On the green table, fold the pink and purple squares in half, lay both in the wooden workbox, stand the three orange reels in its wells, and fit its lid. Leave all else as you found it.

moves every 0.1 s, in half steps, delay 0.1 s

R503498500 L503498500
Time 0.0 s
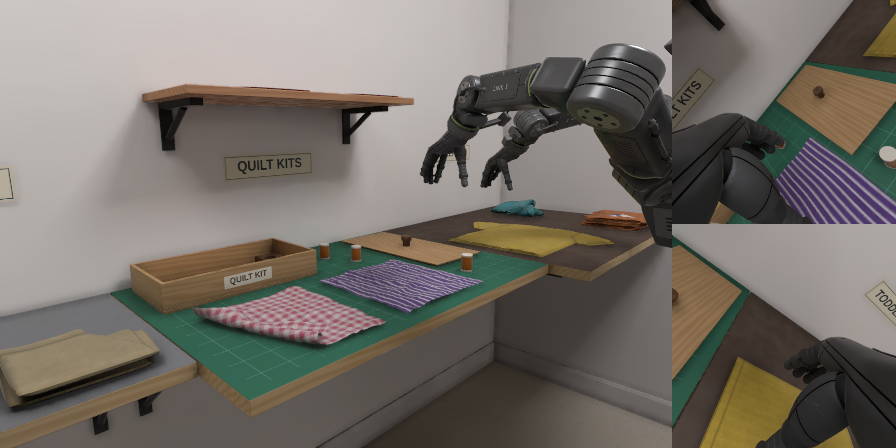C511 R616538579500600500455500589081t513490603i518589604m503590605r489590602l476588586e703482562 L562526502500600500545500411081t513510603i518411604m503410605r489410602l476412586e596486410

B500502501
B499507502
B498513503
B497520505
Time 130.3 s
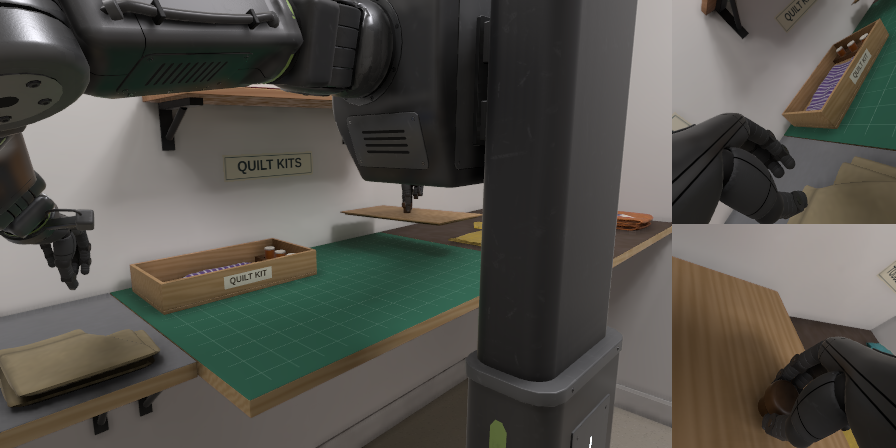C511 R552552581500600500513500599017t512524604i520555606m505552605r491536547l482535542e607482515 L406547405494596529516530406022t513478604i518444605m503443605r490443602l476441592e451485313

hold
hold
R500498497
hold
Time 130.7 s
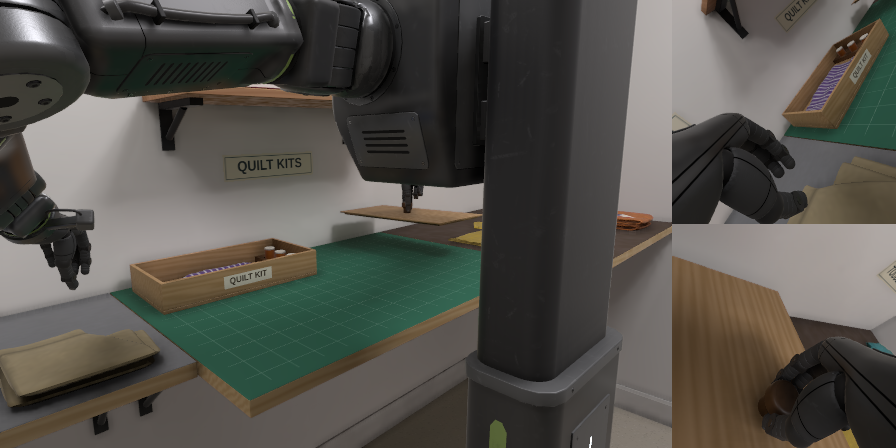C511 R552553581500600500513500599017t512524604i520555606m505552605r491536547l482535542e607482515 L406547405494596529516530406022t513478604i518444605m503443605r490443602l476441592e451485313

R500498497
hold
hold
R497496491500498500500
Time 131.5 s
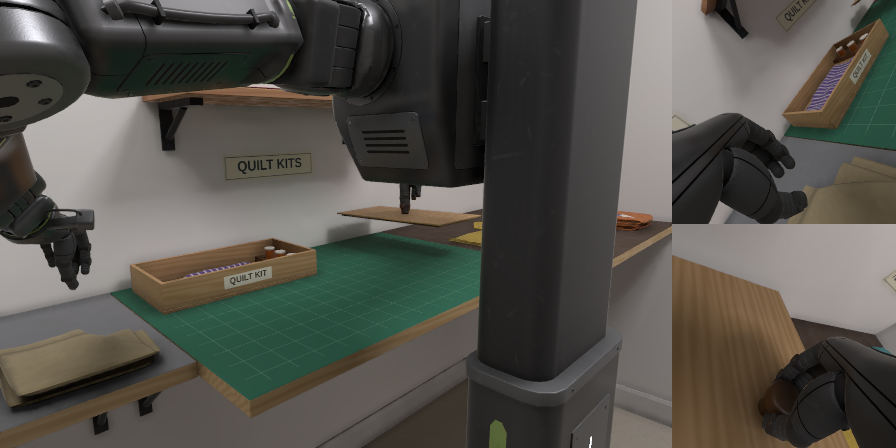C511 R548553576500600500505500600017t512524604i520555606m505552605r491536547l482535542e608483514 L406546405494596529516530406022t513478604i518444605m503443605r490443602l476441592e451485313

R446496432499470501500
R439498425499466501500
R437498422499464501500e493496504
R434498422499462501500
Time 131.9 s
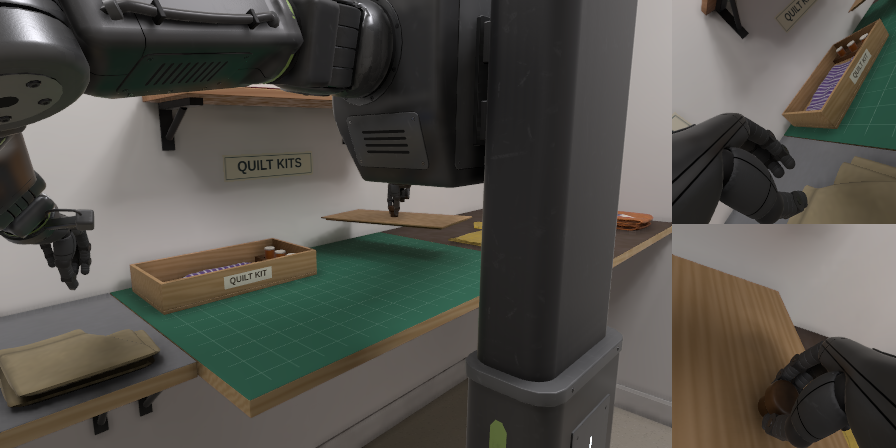C511 R538553564500600499486501599017t512524604i520555606m505552605r491536547l482535542e608483514 L406547404494596529516530406022t513478604i518444605m503443605r490443602l476441592e451485313

R429496424499462501500
R429496426499464501500
R426496429499464501500
R424496432499464501500
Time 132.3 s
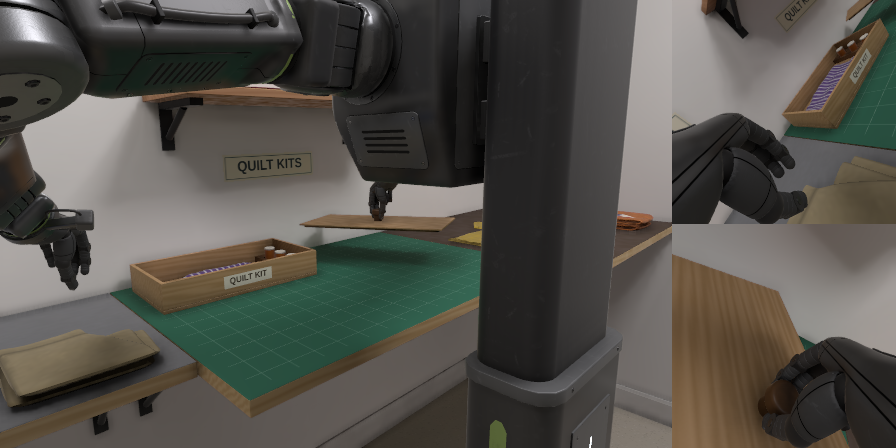C511 R525553551500600499463501593017t512524604i520555606m505552605r491536547l482535542e604483516 L406547404494596529516530406022t513478604i518444605m503443605r490443602l476441592e451485313

R422496436499464501500e456504517
R421496438499462501500e449500519
R418496440499462501500
R415496443499462501500
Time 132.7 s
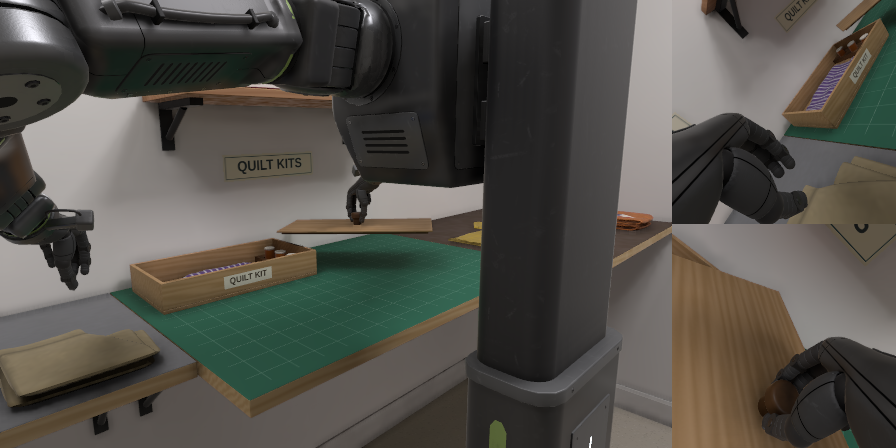C511 R510553540500600498443502582017t512524604i520555606m505552605r491536547l482535542e596484519 L406547404494596529516530406022t513478604i518444605m503443605r490443602l476441592e451485313

R412496446499464501500
R410496450499464501500
R408496453499464501500
R405496456499464501500e415500510
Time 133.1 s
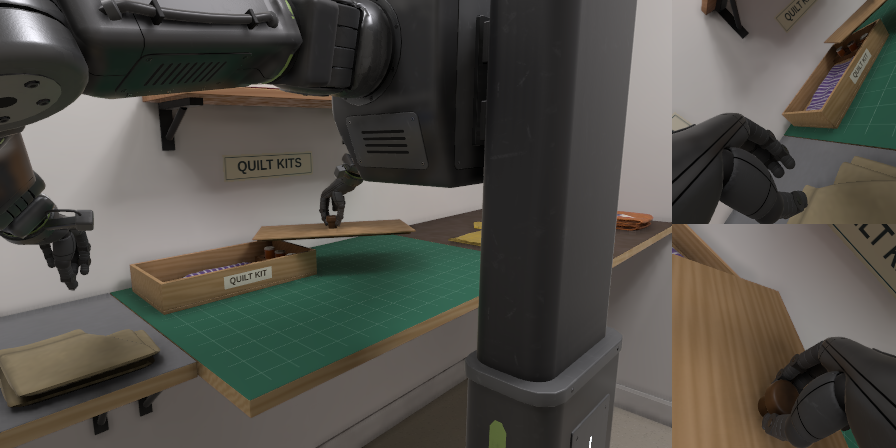C511 R493553530500600497425502566017t512524604i520555606m505552605r491536547l482535542e583486522 L406547404494596529516530406022t513478604i518444605m503443605r490443602l476441592e451485313

R402496458499464501500e411500505
R400496460499462501500e409498501
R399496461500464503500e407500495
R399496464500464503500e405498491
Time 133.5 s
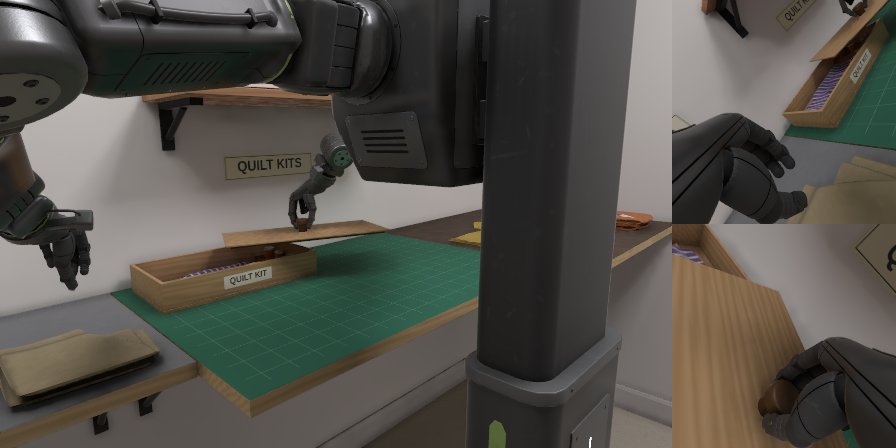C511 R474553523501600496412503547017t512524604i520555606m505552605r491536547l482535542e566486522 L406547404494596529516530406022t513478604i518444605m503443605r490443602l476441592e451485313

R402496464500466503500e406500485
R406498463500468503500e408506480
R413500461500472503500e416506476
R423504463499476501500
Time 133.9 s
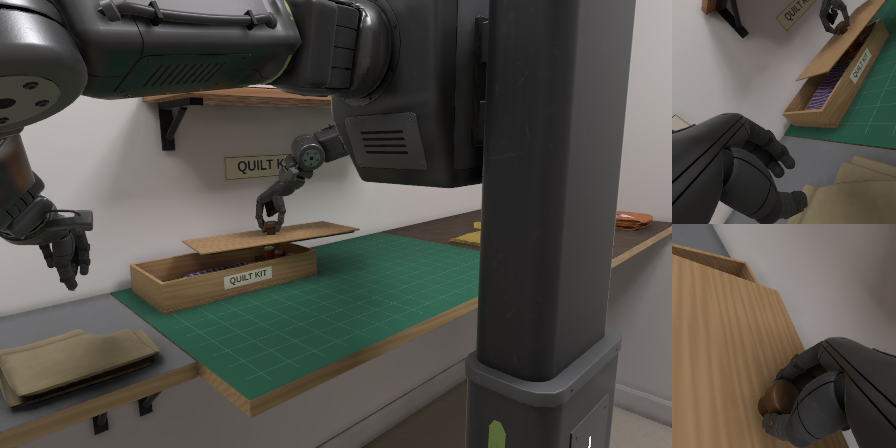C511 R456554516501600496404502528017t512524604i520555606m505552605r491536547l482535542e550486519 L406547404494596529516530406022t513478604i518444605m503443605r490443602l476441592e451485313

R431508463499482501500
R439510462500484503500
R444510462501488501500
R454510467501490501500
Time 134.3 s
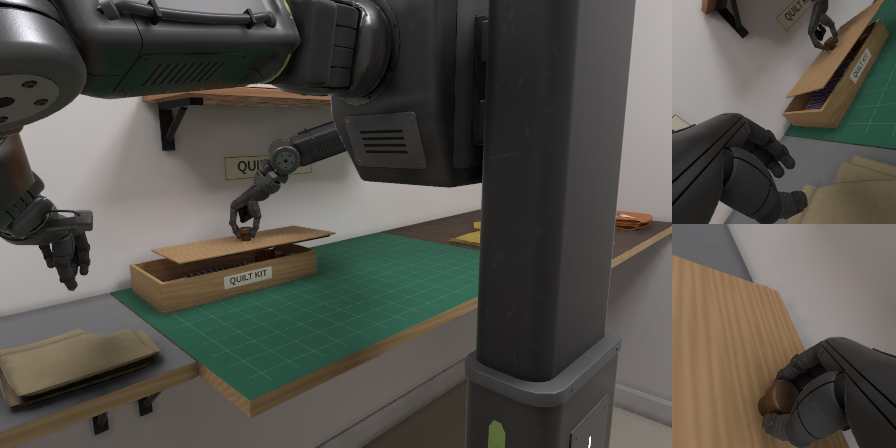C511 R443556509502600496402502517017t512524604i520555606m505552605r491536547l482535542e538489514 L406547404494596529516530406022t513478604i518444605m503443605r490443602l476441592e451485313

R462508472500492500500
R475504480
R485500487500496503500
R494498494
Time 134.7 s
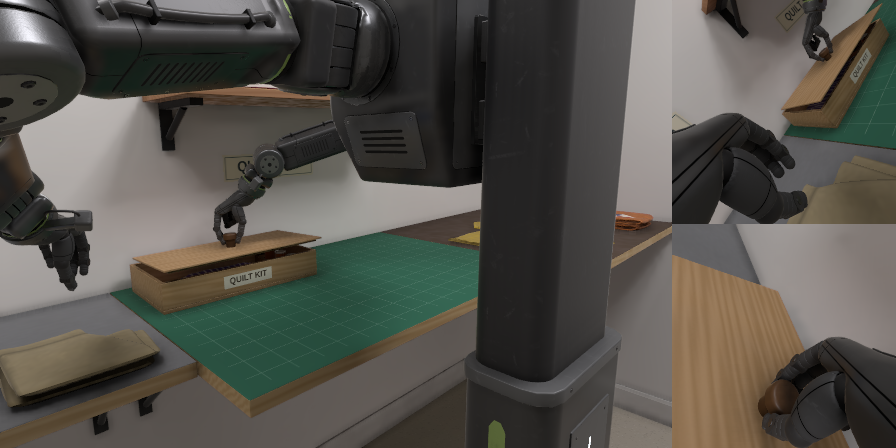C511 R437558505502600496401502513017t512524604i520555606m505552605r491536547l482535542e532491510 L406547404495596529516530406022t513478604i518444605m503443605r490443602l476441592e451485313

hold
R501496499500500500500
hold
hold
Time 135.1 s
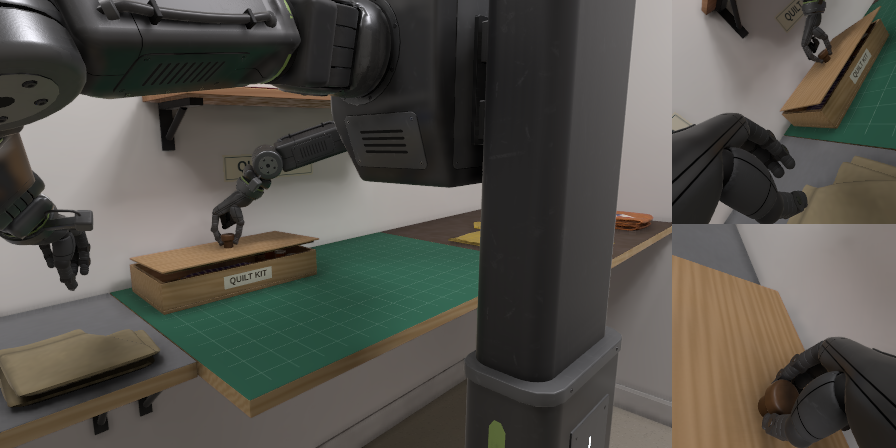C511 R437558505501600496401502513017t512524604i520555606m505552605r491536547l482535542e531491509 L406547404494596529516530406022t513478604i518444605m503443605r490443602l476441592e451485313

hold
hold
R506496500
R507494502
hold
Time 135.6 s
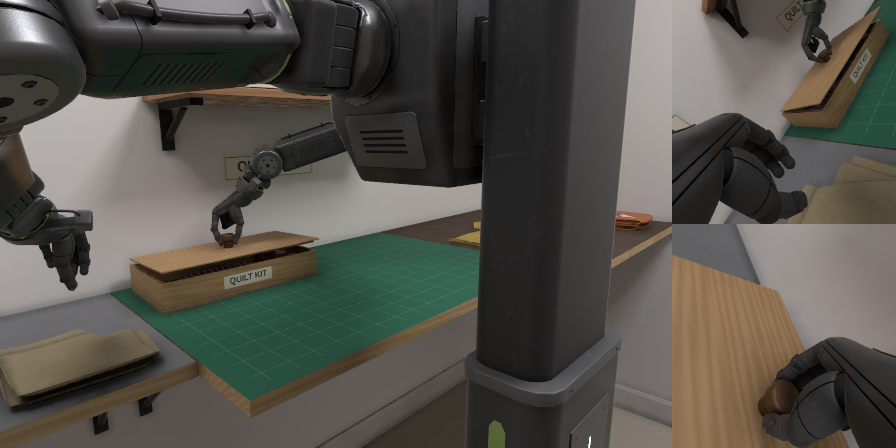C511 R437558505501600496401502513017t512524604i520555606m505552605r491536547l482535542e531491510 L406547404495596529516530406022t513478604i518444605m503443605r490443602l476441592e451485313

hold
hold
R503502503499500499500
R501506507496500498500
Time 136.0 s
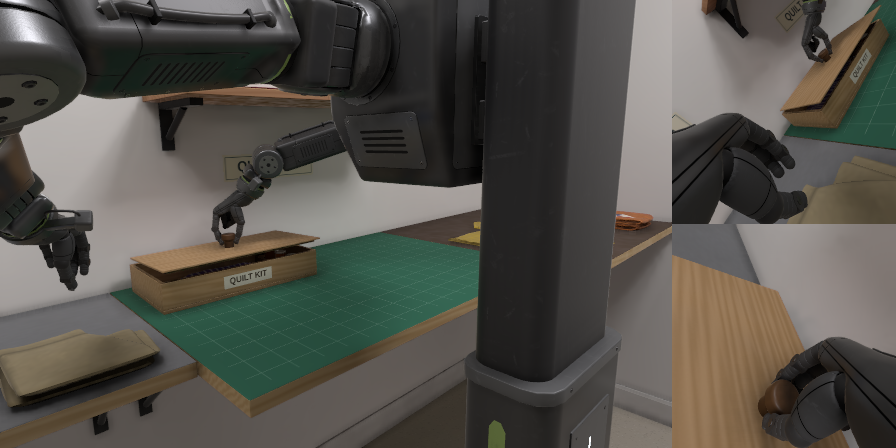C511 R437558506502600496401502513017t512524604i520555606m505552605r491536547l482535542e531491510 L406547404495596529516530406022t513478604i518444605m503443605r490443602l476441592e451485313

R501512510
R500516511499500499500
R497512511
R491506511
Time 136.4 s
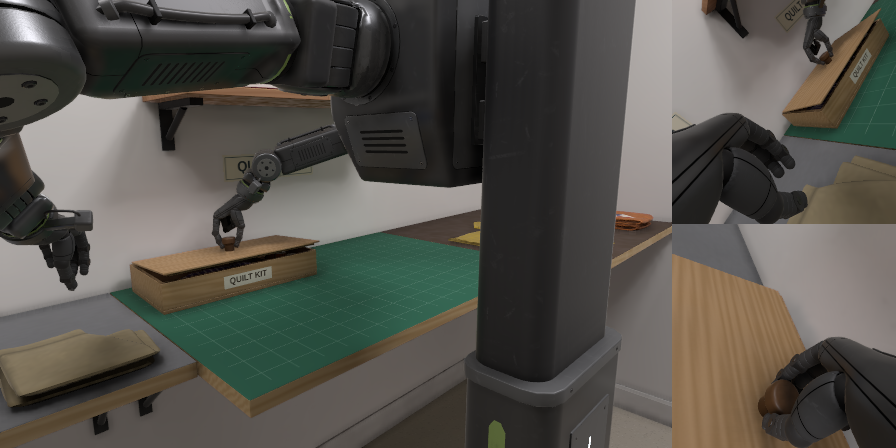C511 R437561508503600494401504513017t512524604i520555606m505552605r491536547l482535542e530494508 L406547404494596529516530406022t513478604i518444605m503443605r490443602l476441592e451485313

R490500513
R491498514
R494498511
R496498507
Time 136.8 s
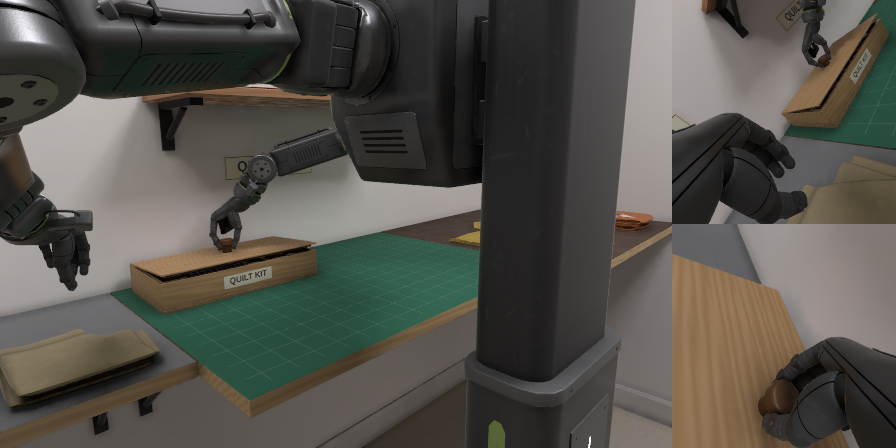C511 R434562510503600494401504513017t512524604i520555606m505552605r491536547l482535542e528495506 L406547404495596529516530406022t513478604i518444605m503443605r490443602l476441592e451485313

R500498503501502501500
R503500500503502503500e497496500
R504504499504500504500e500496503
R504506499506500506500
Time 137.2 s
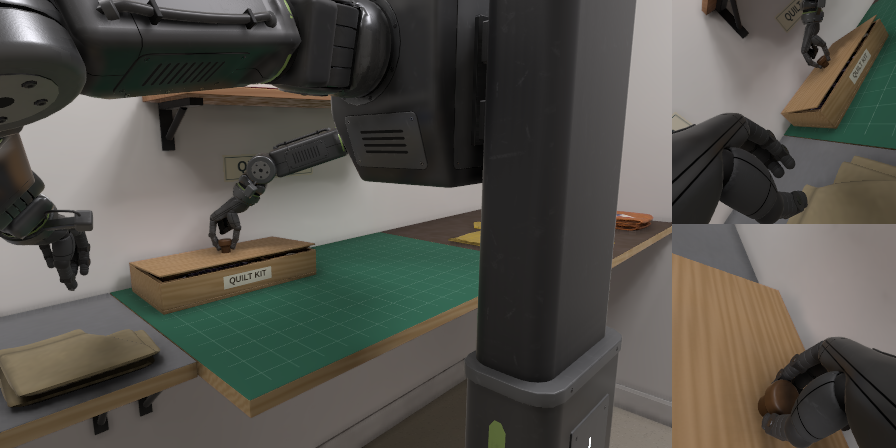C511 R434562510502600495401502513017t513524604i520554606m505552605r491536547l482535542e528495506 L406547404494596529516530406022t513478604i518444605m503443605r490443602l476441592e451485313

R504504499506500506500
R504504499506500506500
R504504499
R506504497504500502500
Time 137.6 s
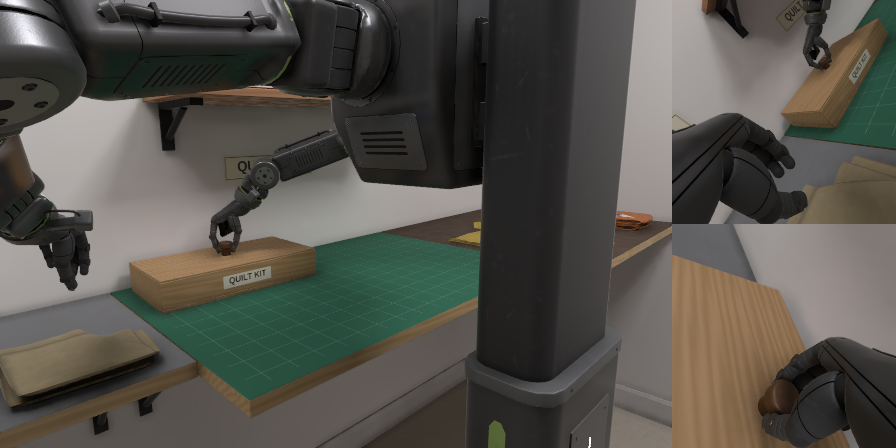C511 R434563510498600499401498513017t513524604i520554606m505552605r491536547l482535542e529495507 L406547404494596529516530406022t513478604i518444605m503443605r490443602l476441592e451485313

hold
R504502499t502515495i498488496m500494498
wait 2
R504504499t501508498i499494498m500497499
Rt500501500i500501500m500501500
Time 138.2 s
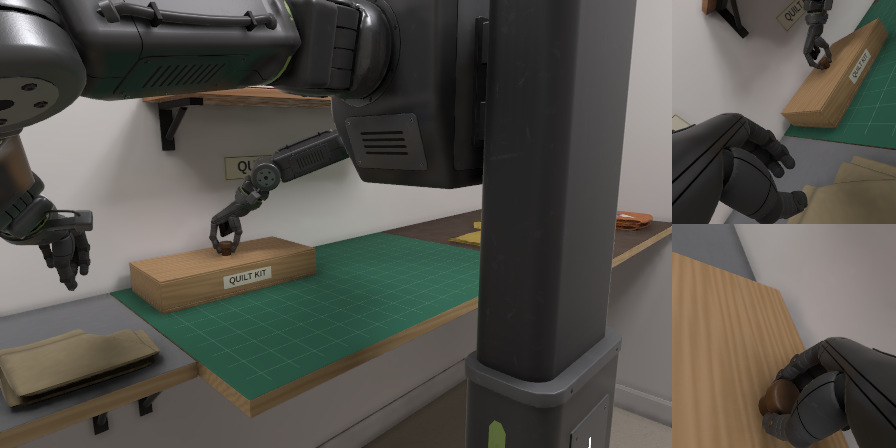C511 R434564510498600500401498513016t513524604i520554605m505552605r491536547l482535542e529495507 L406547404494595529516530406022t513478604i518444605m503443605r490443602l476441592e451485313

Rt500499500
Rt500498500i500502500m500502500
Rt500498500i500502500m500502500
Rt500497500i500503500m500503500
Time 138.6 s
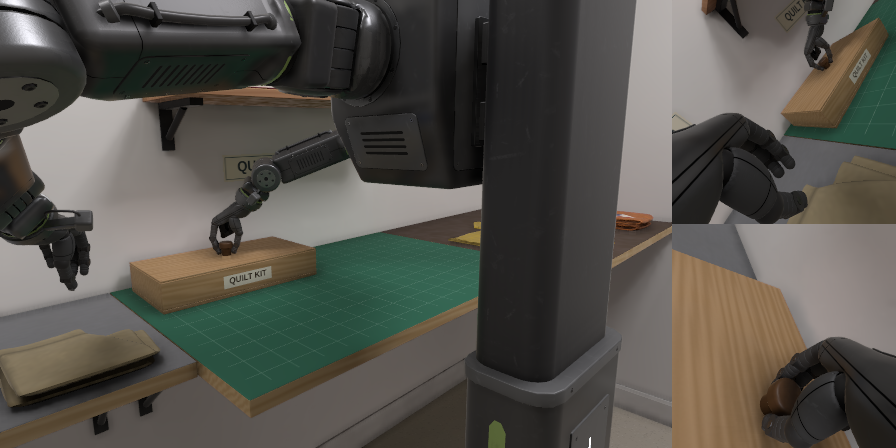C511 R434564510498600500401498513020t512522604i520556605m505554605r491536547l482535542e529495507 L406547404495596529516530406022t513478604i518444605m503443605r490443602l476441592e451485313

Rt500492500i500509500m500510500r500498502l500499502
Rt500492501i500509500m500511501r500499502l500498504
Rr500498505l500499503
Rt500497500i500502500r500500504l501499505
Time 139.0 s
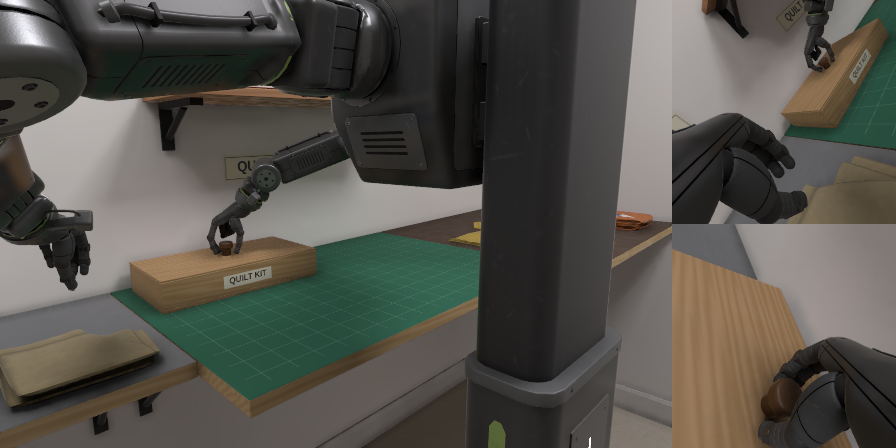C511 R434564510498600500401498513038t512515605i520565605m505564605r491535550l481533545e529495507 L406547404494596529516530406022t513478604i518444605m503443605r490443602l476441592e451485313

Rr500500502
Rr500500502
Rm501500500
Rr500500502l500500501
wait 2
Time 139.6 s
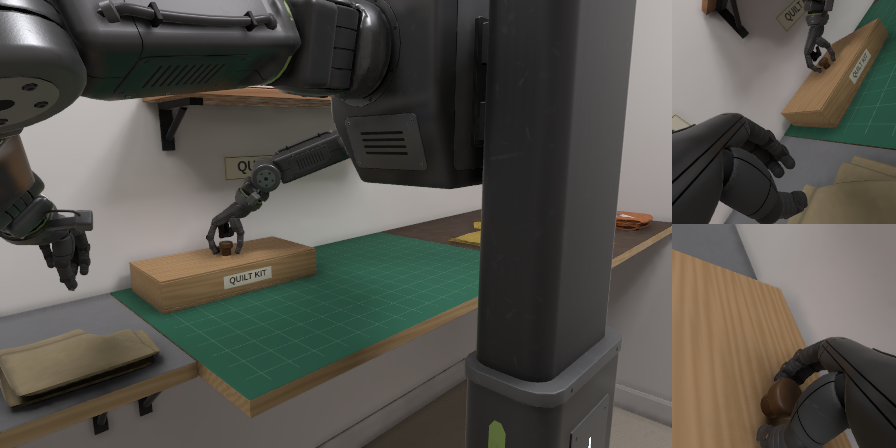C511 R434564510498600500401498513039t512514604i520566605m506565606r491534554l482533550e529495507 L406547404494596529516530406022t513478604i518444605m503443605r490443602l476441592e451485313

R503488500t500494501i500505500m500505500r500500501
R504474499t500489501i500510500m500510500
R510456490500500503500t500490500r500499501
R522442479500500506500
R538432461500500508500
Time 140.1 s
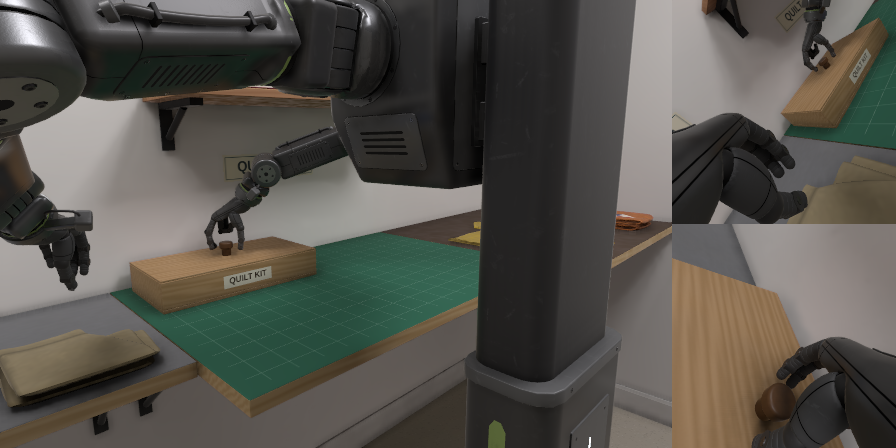C511 R435559509497600500401497513058t512504605i520575606m506574606r491534555l482533550e531491510 L406547404495596529516530406022t513478604i518444605m503443605r490443602l476441592e451485313

R552430444501500510500
R565432429503500514500e564468538
R572436422501500516500
R572440422501498516500
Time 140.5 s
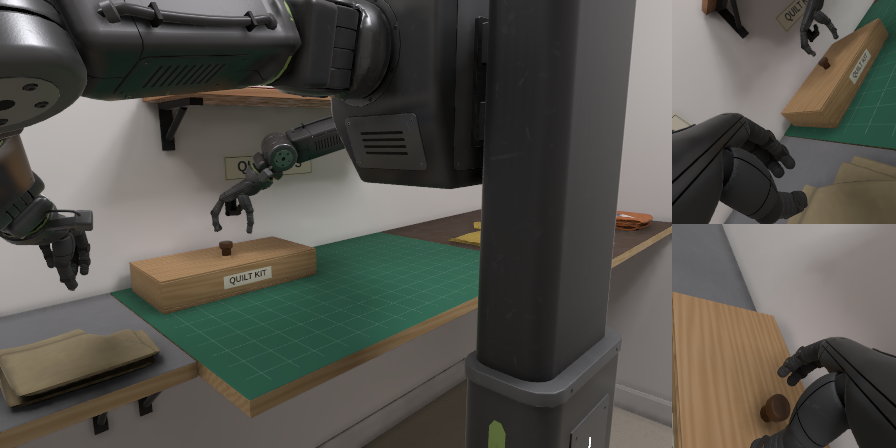C511 R444547499490599502401490513060t512503604i520575605m506575606r491534556l482533550e543486517 L406547404495595529516530406022t513478604i518444605m503443605r490443602l476441592e451485313

R567446428501498513500
R552458444501500510500
R535472461500500506500
R519486479
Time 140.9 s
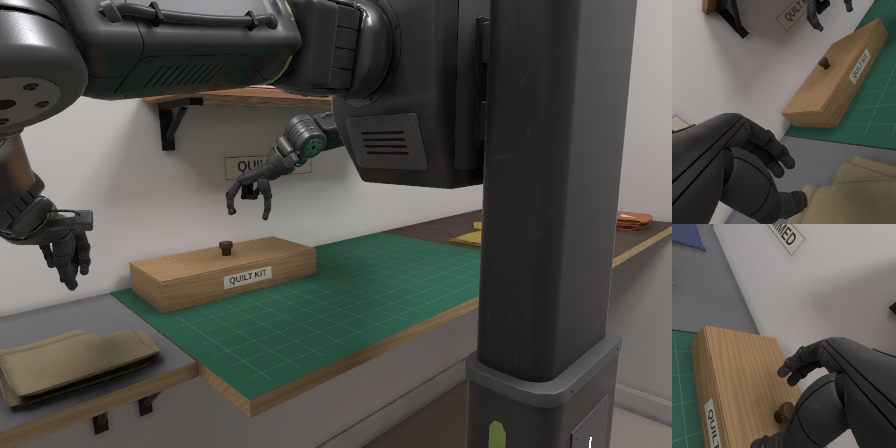C511 R454538487481598503403481513060t512503604i520575605m506575606r491534556l482533550e551486520 L406547404495595529516530406022t513478604i518444605m503443605r490443602l476441592e451485313

R509494492499500501500
hold
hold
hold
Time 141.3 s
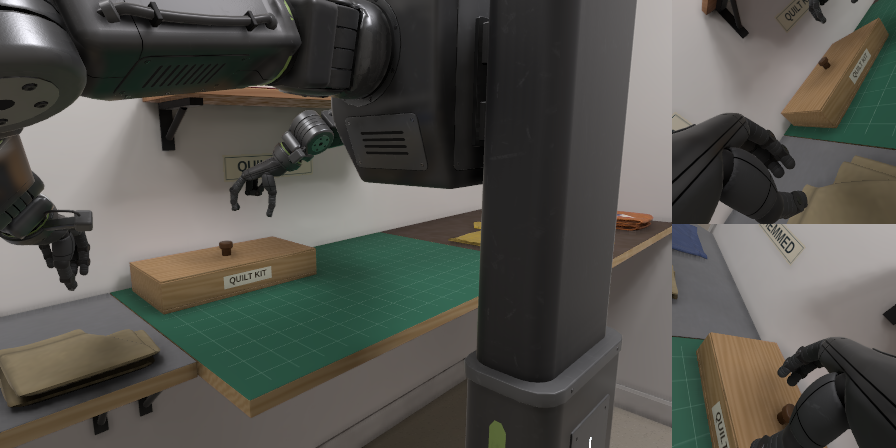C511 R455537485481598502403481513060t512503604i520575605m506575606r491534556l482533550e551486520 L406547404495596529516530406022t513478604i518444605m503443605r490443602l476441592e451485313

hold
hold
hold
hold
